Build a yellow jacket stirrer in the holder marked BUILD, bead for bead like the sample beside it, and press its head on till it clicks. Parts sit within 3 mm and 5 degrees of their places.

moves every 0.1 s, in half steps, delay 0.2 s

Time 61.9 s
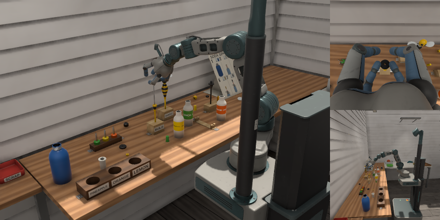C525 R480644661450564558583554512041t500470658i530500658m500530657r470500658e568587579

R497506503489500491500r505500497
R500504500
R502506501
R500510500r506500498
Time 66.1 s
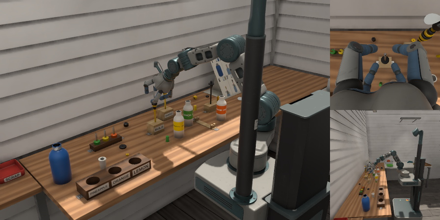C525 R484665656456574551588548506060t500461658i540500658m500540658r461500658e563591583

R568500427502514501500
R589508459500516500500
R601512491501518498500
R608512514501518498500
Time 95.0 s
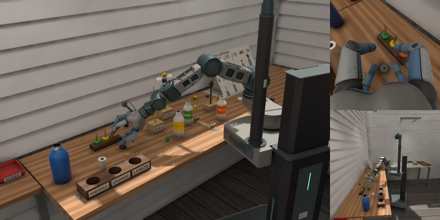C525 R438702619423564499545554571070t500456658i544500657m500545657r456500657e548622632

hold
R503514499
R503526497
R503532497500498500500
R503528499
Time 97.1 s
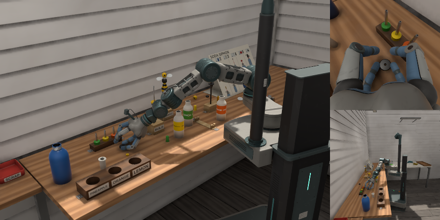C525 R439712619423564499544554572048t500468656i530500656m500535657r466500657e546628632

R500458500t500497502i506500502m500499501r499500501
R500452500
R500468500
hold
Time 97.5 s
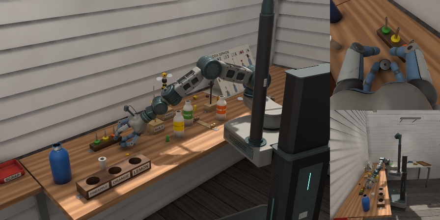C525 R439706619423564499544554572048t500468656i529500655m500536657r466500657e548624632

Rm500497500
hold
Rr502500500
Rm500497499
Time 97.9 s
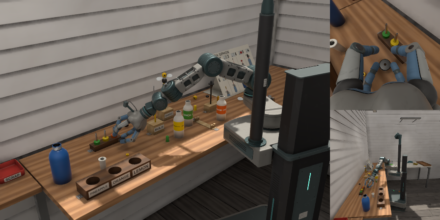C525 R439702619423564499544554572051t500466658i534500657m500536658r464500658e549622633

R502492501r503500499
R508466506500502500500
R516436514m500497499
R526416520500504500500r504500499
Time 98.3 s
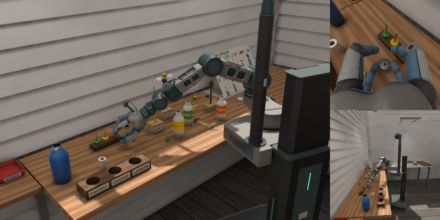C525 R439701619423564499544554572050t500466658i535500657m500535658r464500658e549622633

R536408527500504500500
R540406533500506500500m500497499r504500499
R541406536501506498500m500497499
R542406534501506498500m500497498
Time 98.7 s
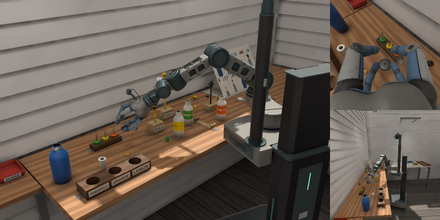C525 R445685623423564501546554571050t500466658i535500657m500535658r464500658e558611635

R542406534500508500500r505500498e559454516
R543406535498508499500e561460516
R545408536499506497500e562464517
R548410539501506498500m500496499e559464516
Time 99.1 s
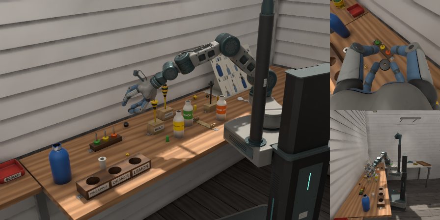C525 R454665630423564504549554568050t500466658i535500657m500535657r464500658e570600639

R551414543500508500500
R556422547500506500500
R562436552500506500500r504500499
R571464561501506498500m500495499
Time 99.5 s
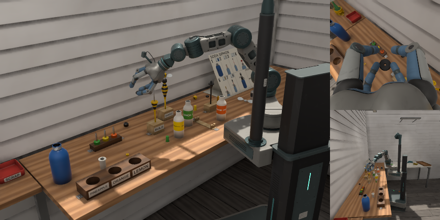C525 R464646639424564508552554566051t500466658i535500657m500536657r465500657e584592643

R573490562501506498500
R562514552
R546528538m500495499
R533528528
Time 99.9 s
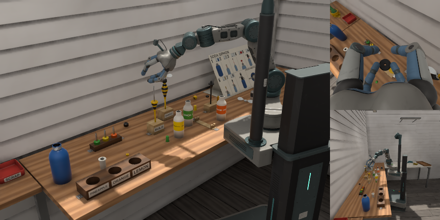C525 R479637651424564512555554563051t500466658i535500657m500535657r465500657e599586646

R524520520498502499500
R515510511m500495499
R505504504500500500500
hold
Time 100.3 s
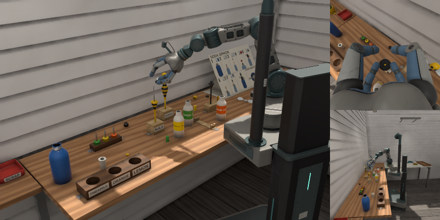C525 R487642658424564512556554563050t500466658i535500657m500535658r465500657e606585648

Rm500494499r504500500
hold
R496500500
R484502502m500495498r505500499
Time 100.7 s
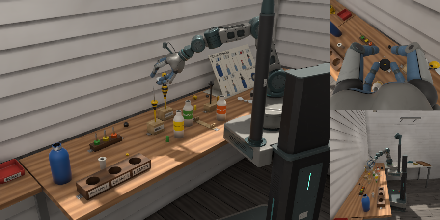C525 R487643658424564512556554563050t500466658i535500657m500535658r465500657e607585648

R472502503r506500498
R466504502m500496498
R470504504
R481504503r506500498
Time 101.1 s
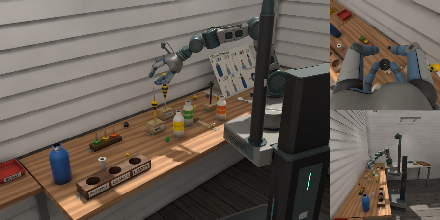C525 R484643659424564512556554563049t500466658i535500657m500534657r464500658e604586648

R492504503r506500498
R498506499
R498508499r506500498
R500508500
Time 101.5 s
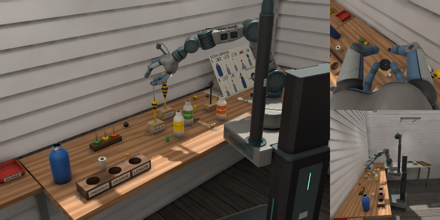C525 R480644659424564512556554563050t500466658i535500657m500535657r465500658e599587649

R500510500
R501512498r506500498
R500516500
R500522500
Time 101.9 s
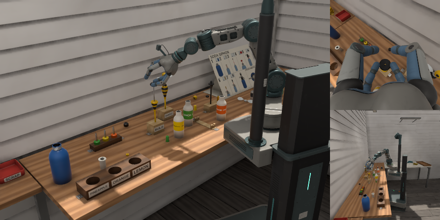C525 R479646659424564512556554563050t500466658i535500657m500535657r465500658e599587649

R502532501
R500548500m500495499
R500560500
R500556500
